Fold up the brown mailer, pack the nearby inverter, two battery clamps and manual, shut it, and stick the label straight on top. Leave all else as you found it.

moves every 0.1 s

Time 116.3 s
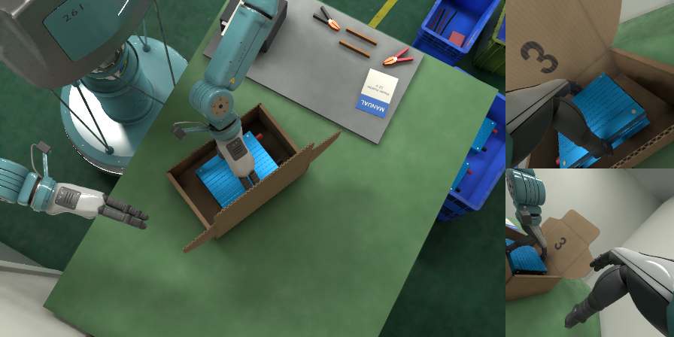C578 R437804291555582482578442475096t515488623i521605624m504606626e324792327 L491841320496600497439500579096t515509623i521385616m505387621e506766405

L500504501
Li499512504m500515503
R500500500
hold
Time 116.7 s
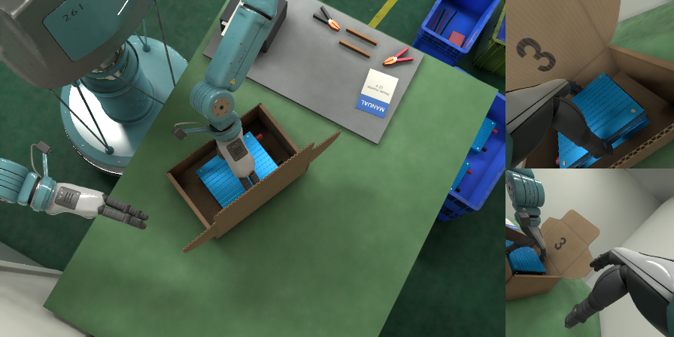C578 R436804291555582482578442475096t515488623i521605624m504606626e324792327 L491841320495600497439499579096t515509623i521385616m504387621e506767405

L500503500t501484502i499509503m501511502
L500503500500499499500t500495501i500503501m500504501
L500502499501499498500t500501500i500499500m500500499
L501501499501500497500t500502499i500499499m500499499
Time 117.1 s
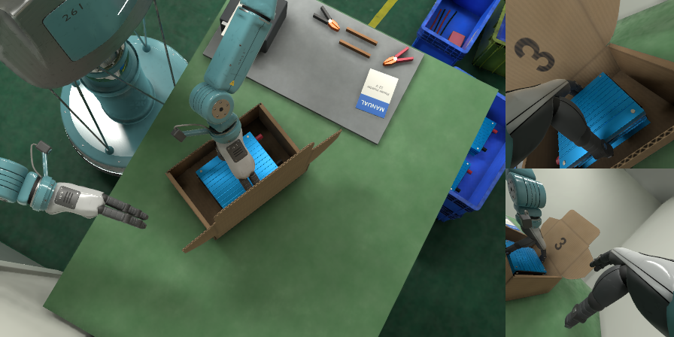C578 R436804291555582482578442475096t515488623i521605624m504606626e324792327 L491842320496600499439499579096t515511622i521383616m504386620e506767404

L501501499500500497500t500501499i500499499m500499499
L501500498500500497500t500501499i500498498m500498498
L501496498501500498500
L501483499i500501501
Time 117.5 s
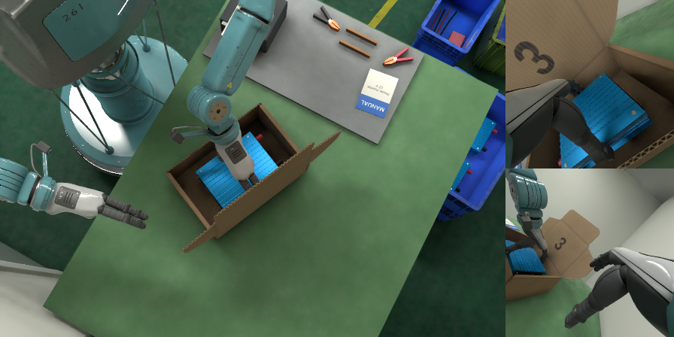C578 R436804291555582482578442475096t515488623i521605624m504606626e324792327 L492840320499600500439500579096t515514620i521381614m504384619e505766402

L501469499i500503502
L501463500t500498500i500504503e510477501
L500464500t500501499
L500478500t500504498i500502502
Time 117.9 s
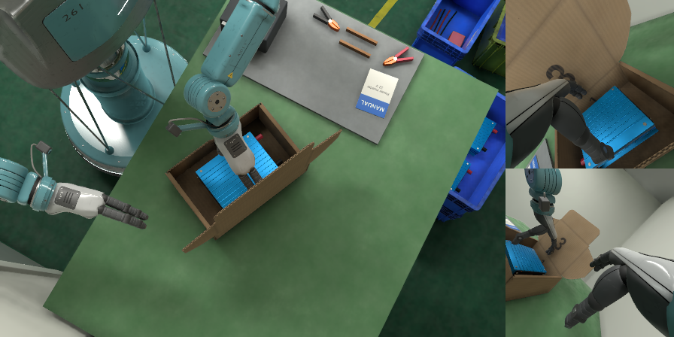C578 R436804291555582482578442475096t515488623i521605624m504606626e324792327 L492825319499600499439500579096t515513620i521385617m504383618e509758403

L500493500t499508497m500499500
Lt499508498i500499501
L500500500t500506498i500498500
L500498503t501501500m500502502
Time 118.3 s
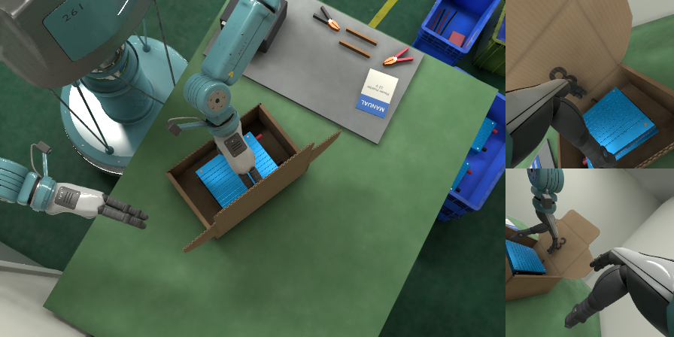C578 R436804291555582482578442475096t515488623i521605624m504606626e324792327 L492825320499600500439500579096t515522617i521384618m504383618e509757403

L504486514t501492504i500505503m500507505
L510475528t500489506i500511507m500512507
L518481539500504500500t500491505i500511507m500512505e525484538
L523493544500509500500t500493503i500512504m500512502e525487547
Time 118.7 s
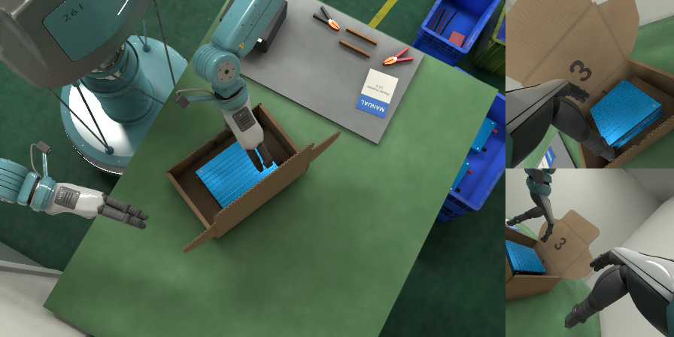C578 R436804291555582482578442475096t515488623i521605624m504606626e324792327 L497818333500600500442500582096t515512623i521394624m504395625e516752413

L525499544500514500500t500491502i500512502m500512500e522489553
L525500542501518500500t500490501i500509501m500512500
L525500541501519500500t500489500i500511500m500512500
L524500541500519500500t500489500i500512500m500512500
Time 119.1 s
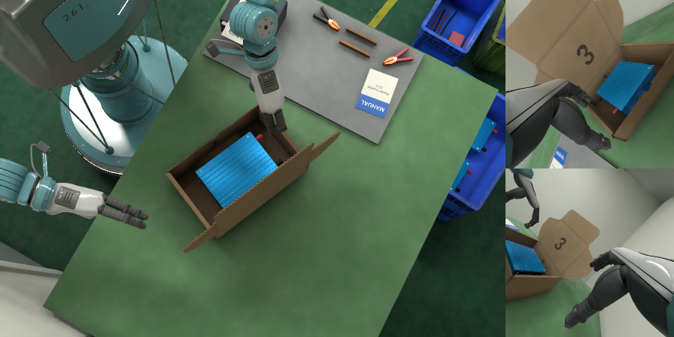C578 R436804291555582482578442475096t515488623i521605624m504606626e324792327 L508817351500600500465500594074t515499625i521409625m504411625e524748437

L524500541500519500500t500489500i500511500m500512500
L525500542501520500500t500489500i500512500m500512500e500481545
L525501542501520500500t500490500i500510500m500505500e497480539
L525500541500519500500t500491500i500505500m500504500
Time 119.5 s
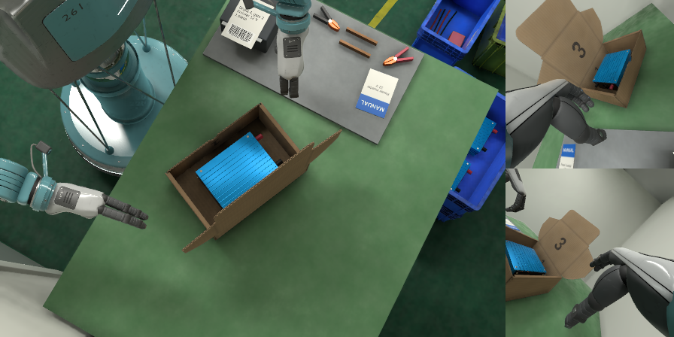C578 R436804291555582482578442475096t515488623i521605624m504606626e324792327 L519818369500600500494500600048t515486625i521423626m504423625e524741457

L524500539500519500500t500499500i500502500
L523500538501518500500t500501500i500501500m500501500e492503532
L523500538501519500500t500497500m500501500e491512530
L523501540501520500500t501488498i500508499m500504499e491511525
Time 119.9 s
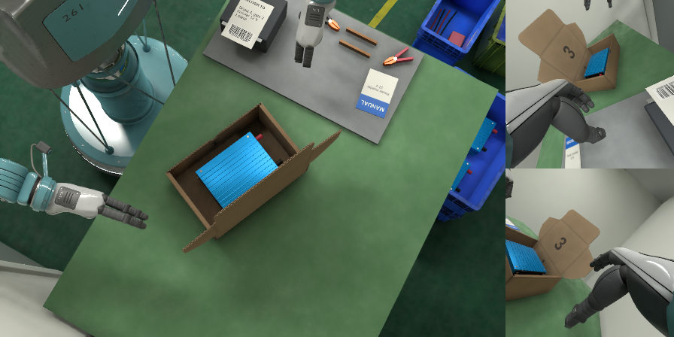C578 R436804291555582482578442475096t515488623i521605624m504606626e324792327 L529818386500600500521500598043t515483625i521425625m504425625e521741472

L523500541500520500500t500499500i500501500m500501500e492507520
L524500541500520500500t500501500e494503514
L525504542500516500500
L525511542500509500500
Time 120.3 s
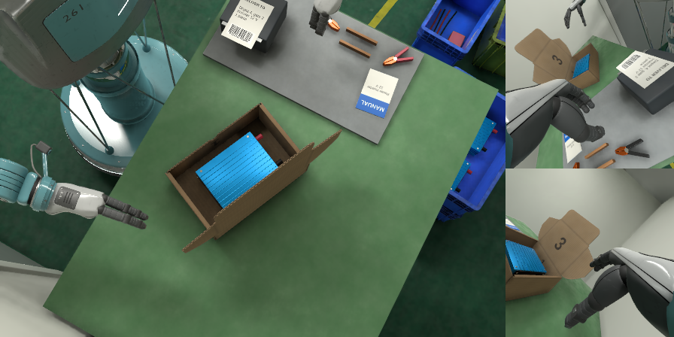C578 R436804291555582482578442475096t515488623i521605624m504606626e324792327 L540819404500600500544500590041t515482624i521426625m504426625e518743479

L519527533500504500500
L511542518
L504534507
L501514502
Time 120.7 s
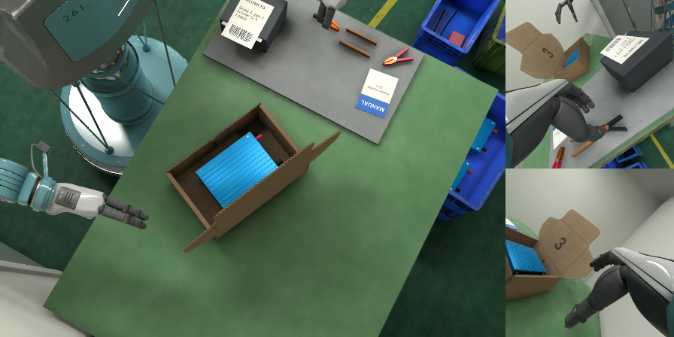C578 R437804291555582482578443475096t515488623i521605624m504606626e324792327 L544832412500600499546501589041t515482624i521426625m504426625e517749478

hold
hold
L501514503
L501527505500501500500
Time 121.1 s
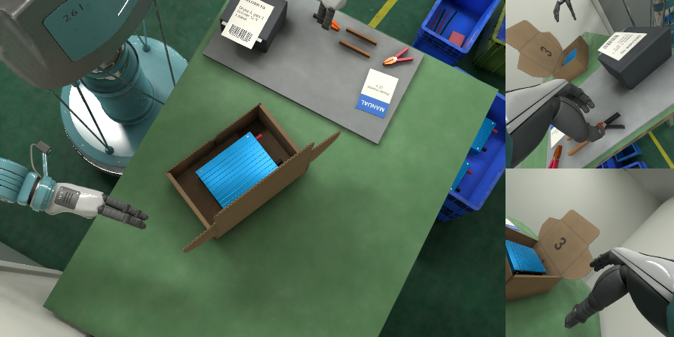C578 R436804291555582482578442475096t515488623i521605624m504606626e324792327 L544836413500600500546500589041t515482624i521426625m504426625e518750477

L501528504
L501522502
L500516500
L500511500e502503493
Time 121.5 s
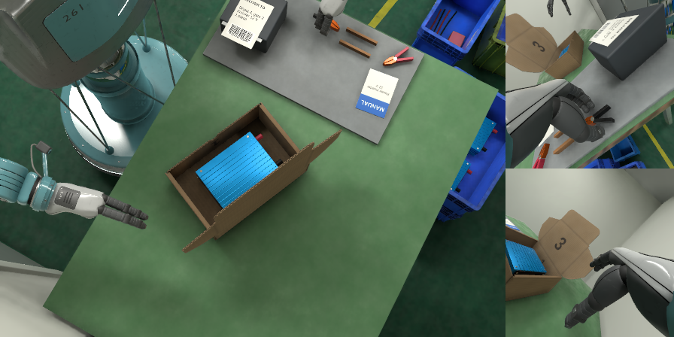C578 R436804291555582482578442475096t515488623i521605624m504606626e324792327 L544845413500600499547501588041t515482624i521426625m504426625e518755474

L500506500
hold
hold
hold
Lt500495500i500505500m500505500
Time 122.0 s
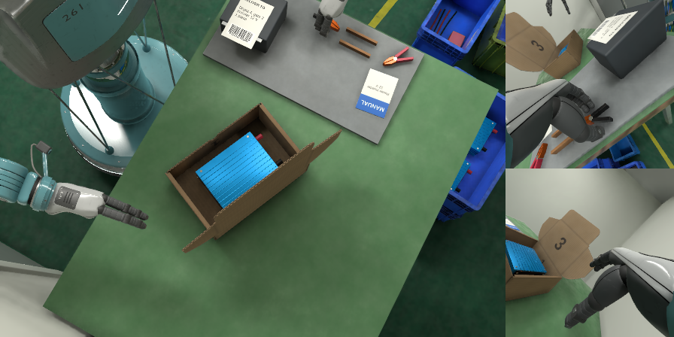C578 R436804291555582482578442475096t515488623i521605624m504606626e324792327 L544846413500600500547500588041t515482624i521426625m504426625e518755473

hold
Lt500495500i500505500m500505500
Lt500496500i500506500m500505500
Lt500496500i500505500m500505500
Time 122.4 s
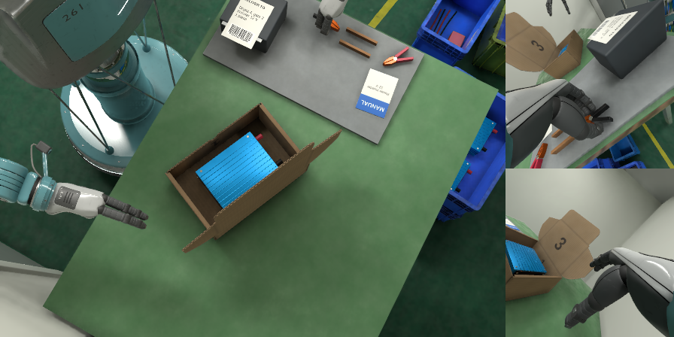C578 R436804291555582482578442475096t515488623i521605624m504606626e324792327 L544846413500600500547500588027t515476624i521433626m504433625e518755473

Lt500496500i500506500m500505500
Lt500496500i500506500m500505500
Lt500495500i500506500m500505500
Lt500495500i500506500m500505500
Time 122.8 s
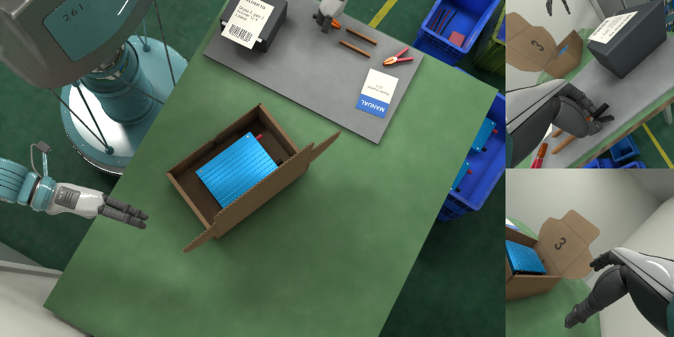C578 R436804291555582482578442475096t515488623i521605624m504606626e324792327 L544846413500600500547500589017t515472625i521440626m504438626e518755473

Lt499500500i500501500m500503500
Lt500494498i500504498m500501499
Lt501487496i500508497m500502498
Lt502483495i500510496m500504498
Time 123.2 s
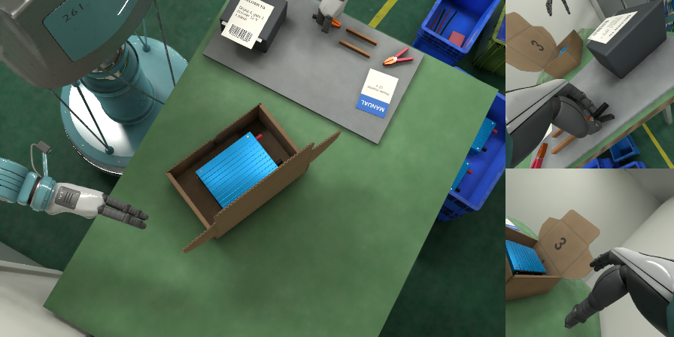C578 R436804291555582482578442475096t515488623i521605624m504606626e324792327 L544846413500600500547500589014t515470624i521441625m504440625e518755473

hold
L500487500i499511496m500505498
L500465500
L499449499
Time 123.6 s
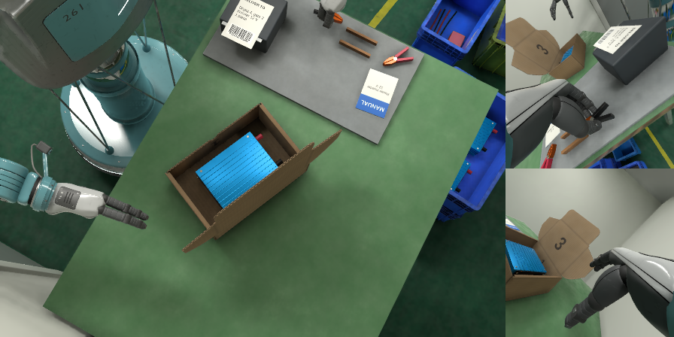C578 R437804291555582482578442475096t515488623i521605624m504606626e324792327 L544836413500600499546500589014t515470624i521441625m504440625e518752476

L497444496
L492453486501499500500
L483469470501495501500e501487500
L476484458500490501500e505491491
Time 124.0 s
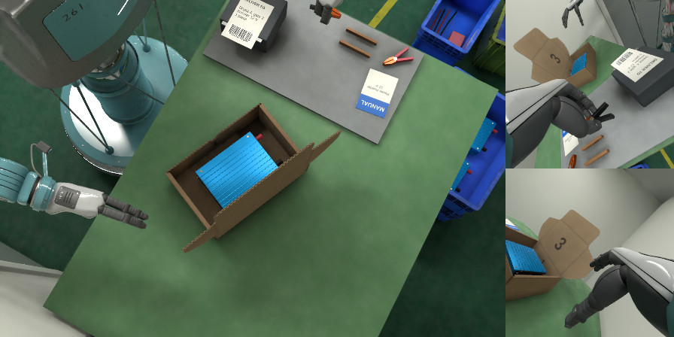C578 R436804291555582482578442475096t515488623i521605624m504606626e324792327 L539819404500600500542500591014t515470624i521441625m504440625e517744481

L473495452500487500500
L472500451500485500500
L472501451499485501500
L472501451499485501500e512491466
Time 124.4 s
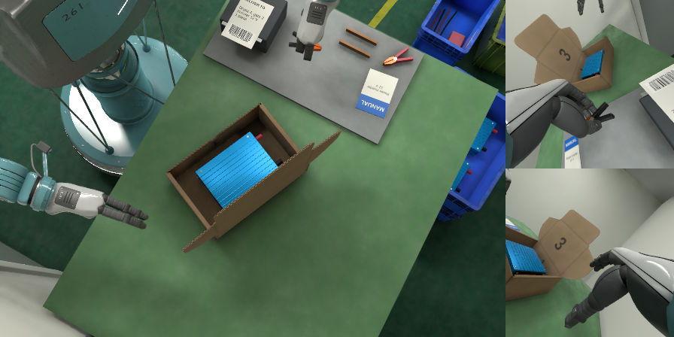C578 R436804291555582482578442475096t515488623i521605624m504606626e324792327 L527818383500600500522500598014t515470624i521441625m504440625e520743472

L472501451500484500500e512489460
L472501451500484500500e510492456
L472501452499484500500e507500457
L472501452499485500500e503511455
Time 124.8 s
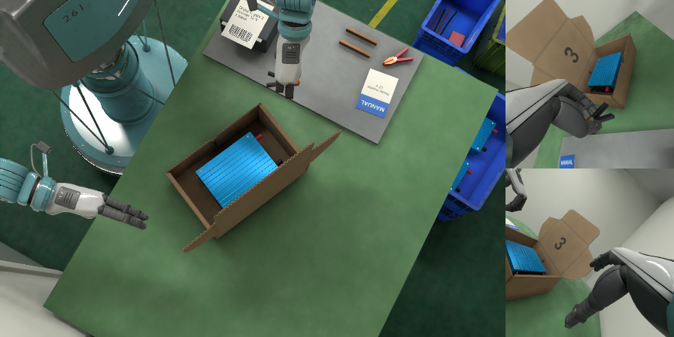C578 R436804291555582482578443475096t515488623i521605624m504606626e324792327 L515819362500600501499499600014t515470624i521441625m504440625e525740453

L472500451499484500500e500517454
L473501450499484500500e496518450
L473501450499484500500e492517448
L473501451500484500500e487515447
